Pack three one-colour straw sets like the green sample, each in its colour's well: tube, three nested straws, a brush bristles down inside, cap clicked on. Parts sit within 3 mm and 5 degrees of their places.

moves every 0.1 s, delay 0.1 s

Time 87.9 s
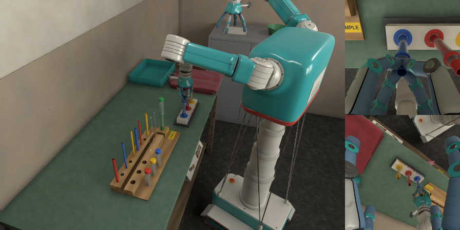C536 R575607582500600500452500412126t500427623i572500623m500572623r428500623e630571624 L513686538498600499456500590007t500510623i511500623m500489623r490500622e501595478

Lt500494497i491500496m501509496r508500496
Lt500501500i501500500m500499500r499500500
Lt500502500i502500500m500498500r498500500
Lt500503499i503500499m500497499r497500499
L500499500t500504499i504500499m500497499r497500499
Lm500497500r497500500
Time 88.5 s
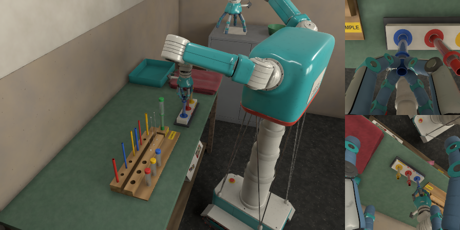C536 R575607582500600500452500412126t500427623i572500623m500572623r428500623e630571624 L513686538498600499456500590013t500513623i514500623m500487623r487500622e501595478

hold
L501497499t500502501i501500501r498500501
L501486499m500499500r498500501
L498474498m500499500
L489467490
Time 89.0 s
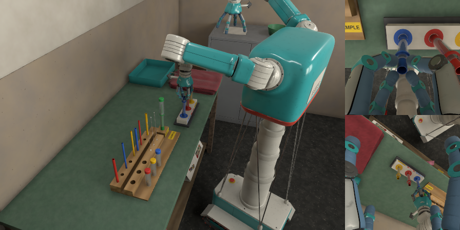C536 R574607582500600500452500412126t500427623i572500623m500572623r428500623e630571624 L513684538498600499456500590020t500517623i517500623m500484623r484500623e501594477

L480465482
L471468474
L466473470i501500500
L463478468
L461482468e501495466
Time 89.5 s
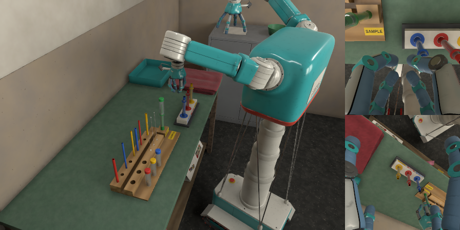C536 R575607582500600500452500412126t500427623i572500623m500572623r428500623e630571624 L501668528498600499456500590021t500517623i517500623m500483623r483500623e501586461

L461486467500500499500e502497469
L460489467e502501471
L460496466e501506475
L460505466500500500500e501507480
L464517469
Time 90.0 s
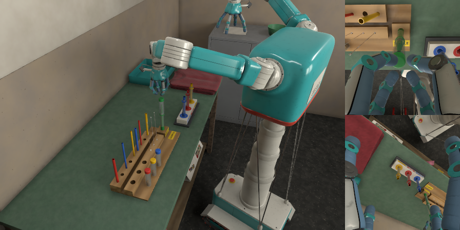C536 R575607582500600500452500412126t500427623i572500623m500572623r428500623e630571624 L482661512499600500456500590021t500517623i518500623m500483623r483500623e502586445

L469525473
L478529480500500500500
L487526487
L495515495501500500500
hold
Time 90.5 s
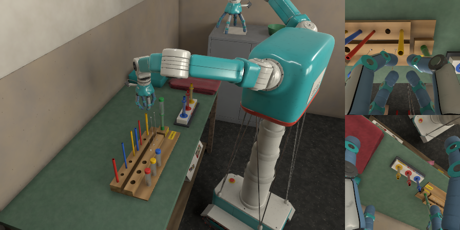C536 R574607582500600500452500412126t500427623i572500623m500572623r428500623e630572624 L465674497500600500456500590021t500517623i518500623m500483623r483500623e500593440

L501499500
hold
L501500499
L501508499
L501517500
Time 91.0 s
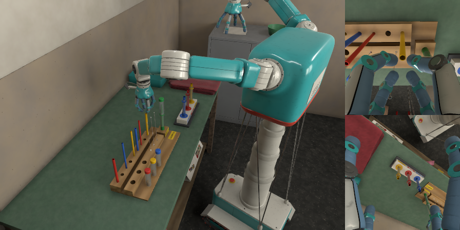C536 R575607582500600500452500412126t500427623i572500623m500572623r428500623e630572624 L465676497500600501456500590021t500517623i518500623m500483623r483500623e500594440

L500519500
L500517500
L501509500
hold
hold
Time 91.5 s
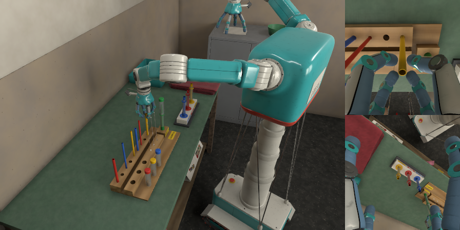C536 R574607582500600500452500412126t500427623i572500623m500572623r428500623e630572624 L465685497500600500456500590021t500517623i518500623m500483623r483500623e499598442

hold
Lt500495500i496500500m500504500r504500500
Li495500500m500505500
Lt500494500i495500500m500505500r505500500
Lt500494500i494500500m500505500r505500500
Lt500494500i494500500m500505500r505500500
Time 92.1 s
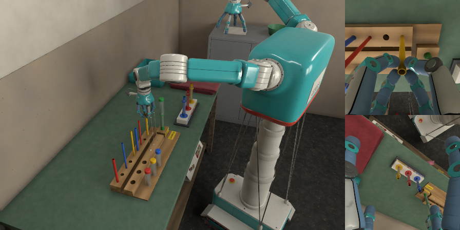C536 R575607582500600500452500412126t500427623i572500623m500572623r428500623e630572624 L465684497500600500456500590011t500512623i513500623m500487623r487500623e499598442

Lt500494500i494500500m500505500r505500500
Lt500500499i499500499m500501499r506500500
Lt500493496i489500494m500511494r509500495
L501500499t500486491i481500487m500520487r517500488
Lt500484490i477500485m500523485r520500485
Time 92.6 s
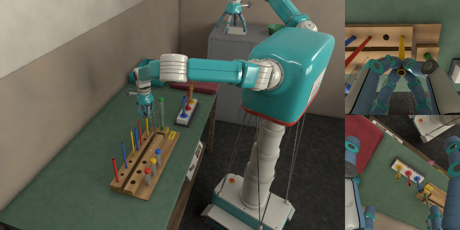C536 R575607582500600500452500412126t500427623i572500623m500572623r428500623e630572624 L465684497500600500456500590006t500509624i511500624m500489624r491500624e499598442

L501497500t500487493i481500489m500519489r516500490
L500487500t500489493m500519488
L500475500m500520488
L501468501
L503466504
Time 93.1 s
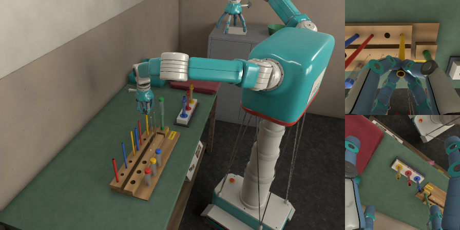C536 R574607582500600500452500412126t500427623i572500623m500572623r428500623e630572624 L465678497500600500456500590005t500507623i510500623m500489624r492500623e500596441

L507465516e502484508
L511465529
L515469539
L519475542
L523478539501500499500
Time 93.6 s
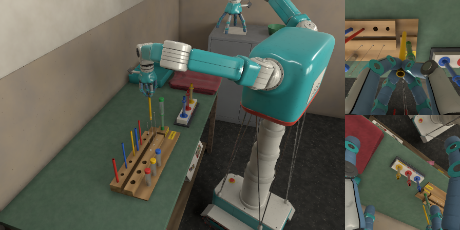C536 R575607582500600500452500412126t500427623i572500623m500572623r428500623e630571624 L469662509500600501456500590005t500507623i510500623m500489624r492500623e501589446

L526478536502500499500
L529478532503500499500
L532478530504500499500t500489494i482499489r516499490e505487515
L533478527504500499500
L534478526504499498500i482499489r516499490
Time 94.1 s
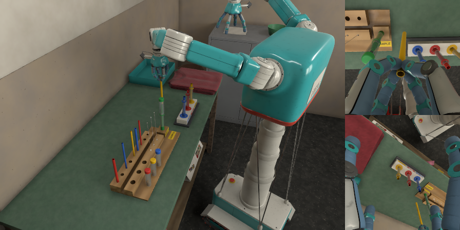C536 R574608582500600500452500412126t500427623i572500623m500572623r428500623e630571624 L485650530502600505456496590005t500507623i510500623m500489624r492500623e502583458

L535479526504500498500i482499489r516499490
L535480526504500499500i482499490r516499490
L535481527504500499500i482498489r516498490
L535483528504500498500i482498489r516498490
L535486529504500498500i482498489r516498490
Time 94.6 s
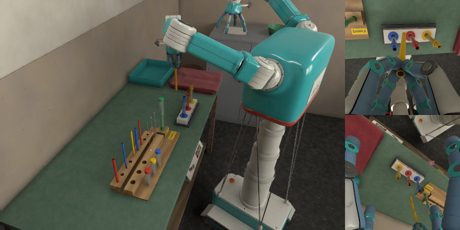C536 R575607582500600500452500412126t500427623i572500623m500572623r428500623e630572624 L503640545504599512456491589005t500507623i510500623m500489624r492500623e504578465

L534490531504500499500i482498489r516498490e510491527
L533497533504500499500t500490494i482498489m501521487r516498490
L531503533504500499500i482498489m501521487r516498490
L523511525503500499500i482498489m501521487r516498490
L515515516502500499500i482498489m501521487r516498490
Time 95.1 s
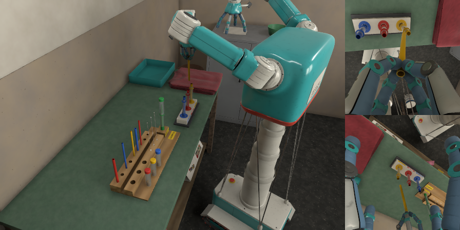C536 R575607583500600500452500412126t500427623i572500623m500572623r428500623e630571624 L520639562506598519456486589005t500507623i510500623m500489624r492500623e509575480

L508511507i482498489m501521487r516498490
Li482498489m501521487r516498490
Li482498489m501521487r516498490
Li482497489m501521487r516498490
L500499498i482497489m501521487r516497490
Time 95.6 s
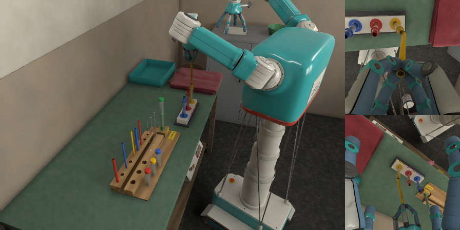C536 R575607582500600500452500412126t500427623i572500623m500572623r428500623e630571624 L522643565507598520456485588005t500507623i510500623m500489624r492500623e509577484

L499502497i482497489m501521487r516497490
L499505496i482497489m501521487r516497490
L500505497i482497489m501521487r516497490
L500504499i482497489m501521487r516497490
L501505500i482497489m501521487r516497490
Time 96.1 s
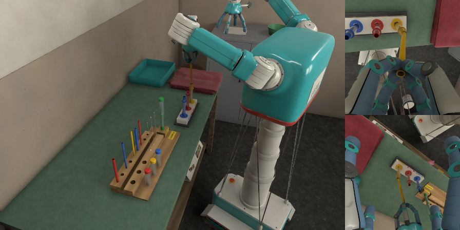C536 R574607582500600500452500412126t500427623i572500623m500572623r428500623e630571624 L522645564507598520456485588005t500507623i510500623m500489624r492500623e509578483

L501506499i482497489m501521487r516497490
Li482497489m501521487r516497490
L500500499i482497489m501521487r516497490
Li482497489m501521487r516497490
Li482497489m501521487r516497490
L502498501499500501500i482497489m501521487r516497490
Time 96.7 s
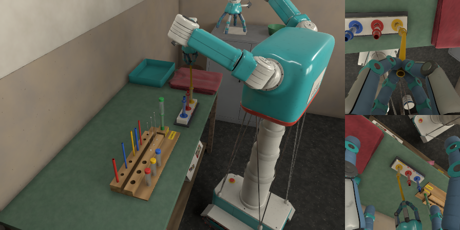C536 R575607582500600500452500412126t500427623i572500623m500572623r428500623e630571624 L522647564507598520456485588005t500507623i510500623m500489624r492500623e508579484

L504498508494500502500i482497489m501522486r516497490
L507497516489500504500t500491495i482497489m501522486r516497490
L509498520487500505500i482497489m501522486r516497490
L509501518488500505500i482497489m501522486r516497490
L507506512491500504500i482497489m501522486r516497490
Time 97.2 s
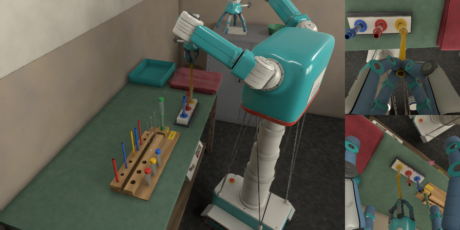C536 R575607583500600500452500412126t500427623i572500623m500572623r428500623e630571624 L524647570503600507456495590005t500507623i510500623m500489623r492500623e514580496

L505512507494500503500i482497489m501522486r516497490
L502523503i482497489m501522486r516497490
L501532501i482497489m501522486r516497490
L501538499500500500500i482497489m501522486r516497490
L500540499i482497489m501522486r516497490
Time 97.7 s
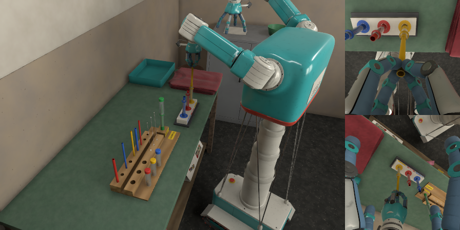C536 R575607582500600500452500412126t500427623i572500623m500572623r428500623e630571624 L525657574498600497456502590005t500507623i510500623m500489623r492500623e519586506

L501541499i482497489m501522486r516497490
L501539499i482497489m501522486r516497490
L501533499i482497489m501522486r516496490
L501524500i482496489m501522486r516496490
L501513500i482496488m501522485r516496490
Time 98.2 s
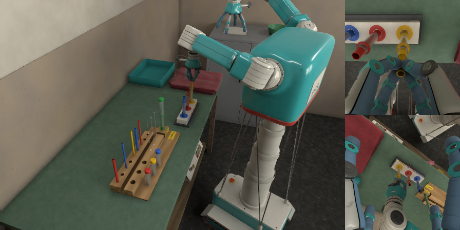C536 R574607582500600500452500412126t500427623i572500623m500572623r428500623e630571624 L525678574499600496456503590005t500507623i510500623m500489623r492500623e518598509

Li482496488m501522485r516496490
L500498499i482496489m501522486r516496490
Li482496489m501522486r516496490
Li482496489m501522486r516496490
Lt500493496i486497492m501517490r512497493
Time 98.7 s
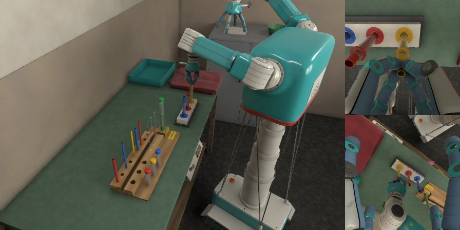C536 R575607582500600500452500412126t500427623i572500623m500572623r428500623e630571624 L525682574498600496456503590005t500508623i510500623m500489623r492500623e518600510

Lt500498499i495499498m500506497r504499498
Lt500501500i501500500m500499500r499500500
Lt500502500i502500500m500498500r498500500
Lt500503500i503500500m500497500r497500500
Lt500504499i504500499m500496499r496500499
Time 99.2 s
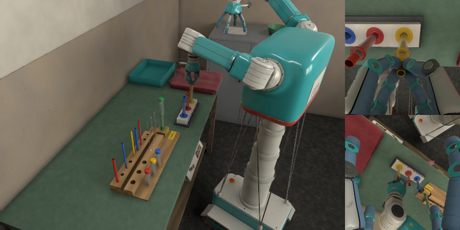C536 R575607582500600500452500412126t500427623i572500623m500572623r428500623e630571624 L525682574498600496456503590009t500510624i512500624m500487624r489500623e518600510

Lt500505500i505500500m500496500r495500500
Lt500504500i503500500m500498500
Li501500500
Lr499500500
L501497499
L501487499
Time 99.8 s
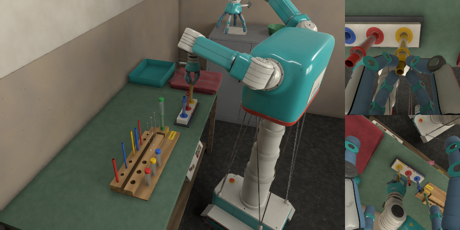C536 R575607582500600500452500412126t500427623i572500623m500572623r428500623e630571624 L525682574498600496456503590018t500515623i516500623m500484623r484500623e518600510

L499475497e500482496
L493469486
L486469473
L479474463
L475481457
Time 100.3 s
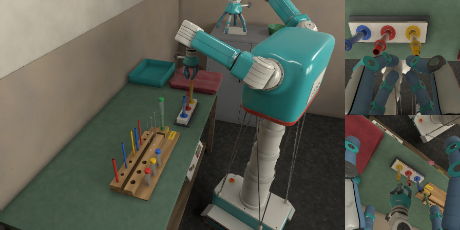C536 R575607583500600500452500412126t500427623i572500623m500572623r428500623e630571624 L521669566498600497456502590018t500515623i516500623m500484623r484500623e515590503

L474486454
L474489453
L473491452
L473493452
L473494452
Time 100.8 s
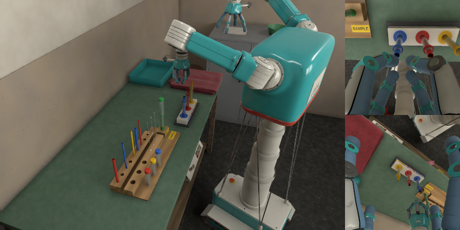C536 R575607582500600500452500412126t500427623i572500623m500572623r428500623e630571624 L507663541498600497456502590018t500515623i516500623m500484623r484500623e505583479

L474495452
L474495452500500499500e497497454
L473496453e500498455
L473496453e502501456
L473497452500500500500e504503456
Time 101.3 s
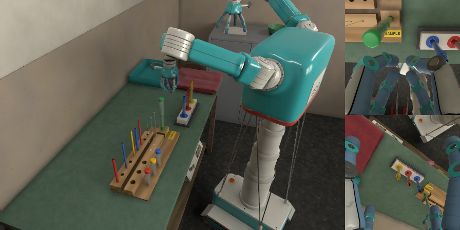C536 R575607582500600500452500412126t500427623i572500623m500572623r428500623e630571624 L493662516499600497456502590018t500515623i516500623m500484623r484500623e503581453

L474498452e506504458
L474498452e508504460
L473498452500500500500
L473498453
L473499453
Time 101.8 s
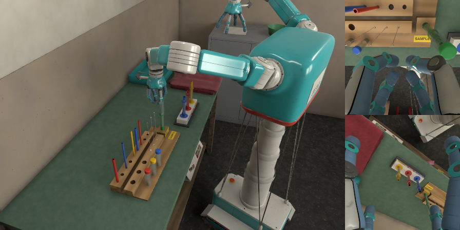C536 R575607582500600500452500412126t500427623i572500623m500572623r428500623e630571624 L478661490499600498456502590018t500515623i516500623m500484623r484500623e507583430

L473500452500500500500
L473500453
L473500453501500500500
L473501453
L473503452
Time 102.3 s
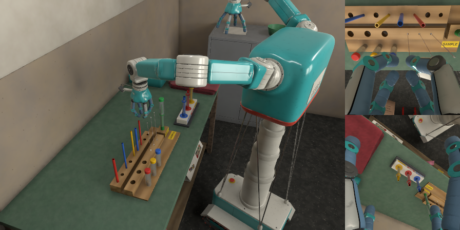C536 R575607582500600500452500412126t500427623i572500623m500572623r428500623e630571624 L465662467500600499456501590018t500515623i516500623m500484623r484500623e512587416

L473504453e504503493
L474504453e502501497
L473505454e499505499
L473509454e495509503
L474514454500500500500e491511508
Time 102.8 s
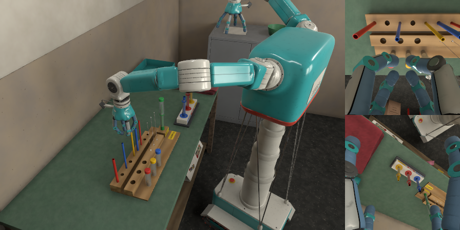C536 R575607582500600500452500412126t500427623i572500623m500572623r428500623e630571624 L450665439500600499456501590018t500515623i516500623m500484623r484500623e514590413

L475516457
L481519467
L488521479
L495513490
L499503497
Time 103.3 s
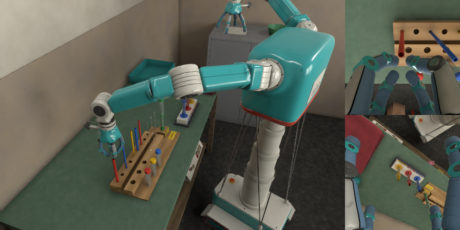C536 R574607582500600500452500412126t500427623i572500623m500572623r428500623e630571624 L440675421500600499456501590018t500515623i516500623m500484623r484500623e508597418

L501498500501500501500
hold
L501499499500500500500
L500501499
L500509500
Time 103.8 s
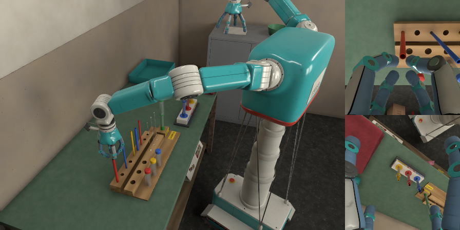C536 R575607582500600500452500412126t500427623i572500623m500572623r428500623e630571624 L440676421500600500456500590018t500515623i516500623m500484623r484500623e508598418

L500517501
L500520501
L500518500
L501510499
hold
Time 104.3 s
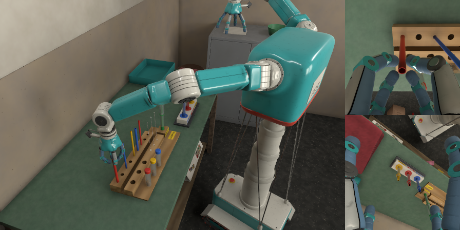C536 R574607582500600500452500412126t500427623i572500623m500572623r428500623e630571624 L439685422500600500456500590018t500515623i516500623m500484623r484500623e506602420

hold
hold
Lt500495500i496500500m500505500r504500500
Li495500500
Lt500494500i495500500m500506500r505500500
Lt500494500i495500500m500506500r505500500
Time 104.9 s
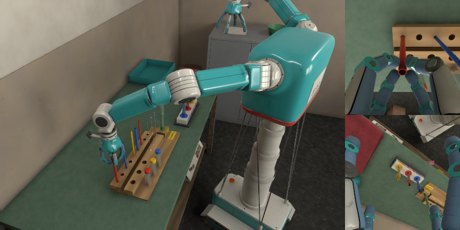C536 R575607582500600500452500412126t500427623i572500623m500572623r428500623e630571624 L439685422500600500456500590012t500512623i513500623m500487624r486500623e506603420

Lt500494500i494500500m500506500r505500500
Lt500500499i499500499m500501499r505500500
Lt500495497i493500496m500509495r506500497
Lt500488492i484500489m500518488r515500490
Lt500482489i476500484m500525483r522500484
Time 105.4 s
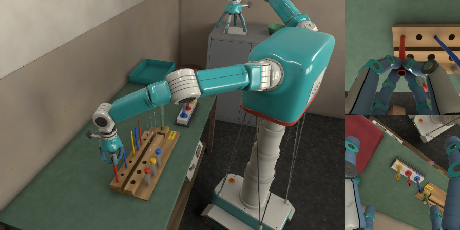C536 R575607582500600500452500412126t500427623i572500623m500572623r428500623e630571624 L439685421500600500456500590007t500509624i511500623m500489624r490500624e506603420

Lt500482488i476500483m500526482r523500483
L501497500t500483489i477500484r522500484
L500486500t500484490r521500485
L500473500i477500485
L502465500
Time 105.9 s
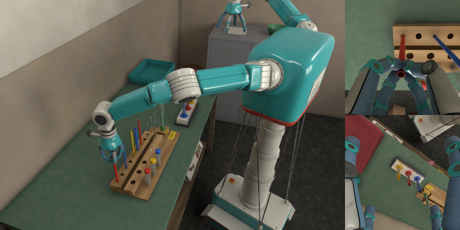C536 R574607582500600500452500412126t500427623i572500623m500572623r428500623e630572624 L439681421500600500456500590004t500507623i509500622m500489624r492500622e507602419

L505460501
L513456505
L523454509
L535459512
L544468515
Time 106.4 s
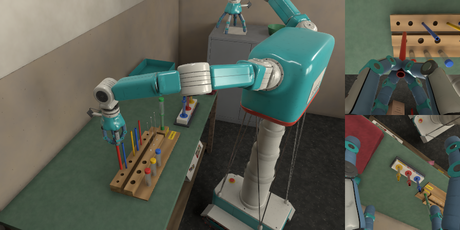C536 R574607582500600500452500412126t500427623i572500623m500572623r428500623e630571624 L446659424499600500456500590004t500507623i509500623m500489624r492500622e514592411

L548477518
L550484521
L549488527
L546489532501500499500
L540489536502500498500
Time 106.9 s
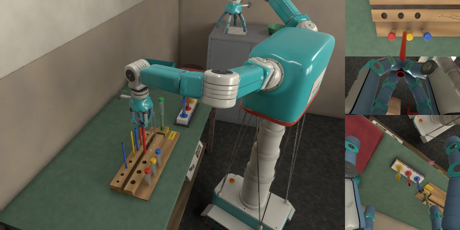C536 R575607582500600500452500412126t500427623i572500623m500572623r428500623e630572624 L469650435499600499456500590004t500507623i509500623m500489624r492500622e530590396

L535489539502500498500t500485490i477499484r521499485
L530490543503500498500i477499484r521499485
L525490545503500498500i477499485r521499485
L521490547503500498500i477498485r521498485
L519490548503500499500i477498485r521498485
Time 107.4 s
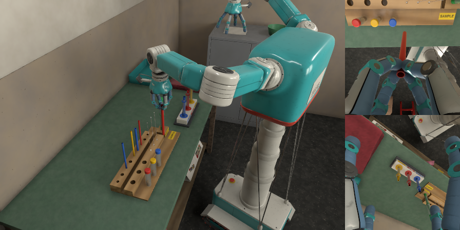C536 R575607582500600500452500412126t500427623i572500623m500572623r428500623e630571624 L488644459501600504456497590004t500507623i509500623m500489624r492500622e529589397

L516491550503500499500i477498484r521498485e479488525
L514491550503500499500i477498484r521498485
L512490550503500499500i477498484r521498485
L513493550503500499500i477498484r521498485
L513492550503500499500i477498484m501527481r521498485
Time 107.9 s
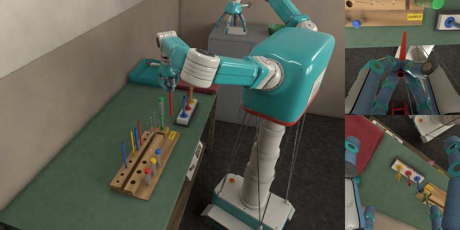C536 R575607582500600500452500412126t500427623i572500623m500572623r428500623e630571624 L495640486503600508456494590004t500507623i509500623m500489624r492500622e518583412

L514492550503500499500i477498484m501527481r521498485
L514492550503500499500t500485491i477498484m501527481r521498485
L515493549503500499500i477498484m501527481r521498485e489488542
L516493549503500499500i477498484m501527481r521498485e492488542
L518493549503500499500i477497484m501527481r521497485e494490543
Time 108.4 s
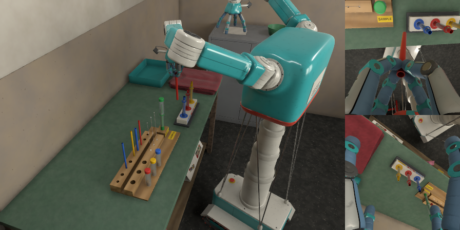C536 R575607582500600500452500412126t500427623i572500623m500572623r428500623e630571624 L501637511505599513456491589004t500507623i509500623m500489624r492500622e509577433

L519494548503500499500i477497484m501527481r521497485e496493543
L521496547503500500500i477497484m501527481r521497485
L522501547503500500500i477497484m501527481r521497485
L521506544503500499500i477497484m501527481r521497485
L516515533i477497484m501527481r521497485
